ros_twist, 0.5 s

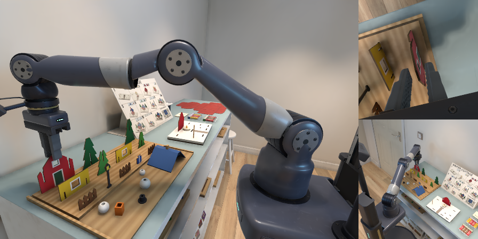R 687 203 112, 0 0 -100, 99 -13 0, 22. Base. Camera 244 523 356, 25 -92 -30, -96 -27 3

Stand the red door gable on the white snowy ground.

twist: {linear: {x: 0.000, y: -0.001, z: -0.027}, angular: {x: 0.00, y: 0.01, z: 0.00}}
gripper: {position: 0.022}
cmd_vel: {linear: {x: 0.000, y: 0.000}, angular: {z: 0.000}}
